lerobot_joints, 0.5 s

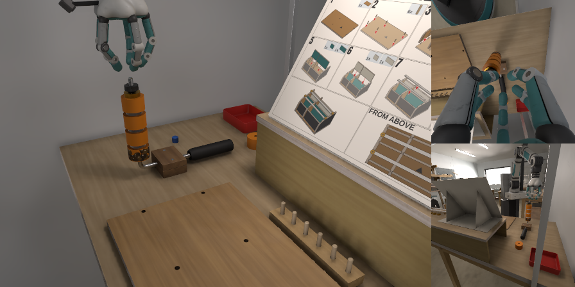R joints 11 20 99 0 60 6, 581 -102 262, 0 0 -100, 95 -30 0, 36, tips 0 -26 147, 25 -8 147, 15 21 147, -15 21 147, -25 -8 147. Torso joints 672. Base. Camera -90 -503 455, 85 26 -45, 29 -96 0
{"j1.pos": 11.1, "j2.pos": 19.8, "j3.pos": 99.4, "j4.pos": -0.2, "j5.pos": 60.5, "j6.pos": 6.3, "grip.pos": 23, "thumb_x.pos": 0.0, "thumb_y.pos": -26.1, "thumb_z.pos": 146.6, "index_x.pos": 25.1, "index_y.pos": -8.0, "index_z.pos": 146.8, "middle_x.pos": 15.3, "middle_y.pos": 21.2, "middle_z.pos": 146.7, "ring_x.pos": -15.2, "ring_y.pos": 20.8, "ring_z.pos": 146.6, "little_x.pos": -25.2, "little_y.pos": -8.2, "little_z.pos": 146.8, "t1.pos": 671.5, "forward.pos": 0.0, "left.pos": 0.0, "turn_left.pos": 0.0}

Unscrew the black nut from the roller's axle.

{"j1.pos": 13.6, "j2.pos": 18.5, "j3.pos": 104.0, "j4.pos": 0.2, "j5.pos": 57.7, "j6.pos": 22.9, "grip.pos": 23, "thumb_x.pos": 0.0, "thumb_y.pos": -26.2, "thumb_z.pos": 146.6, "index_x.pos": 25.2, "index_y.pos": -7.9, "index_z.pos": 147.0, "middle_x.pos": 15.5, "middle_y.pos": 21.5, "middle_z.pos": 146.9, "ring_x.pos": -15.7, "ring_y.pos": 21.3, "ring_z.pos": 146.7, "little_x.pos": -25.6, "little_y.pos": -8.2, "little_z.pos": 146.9, "t1.pos": 671.5, "forward.pos": 0.0, "left.pos": 0.0, "turn_left.pos": 0.0}
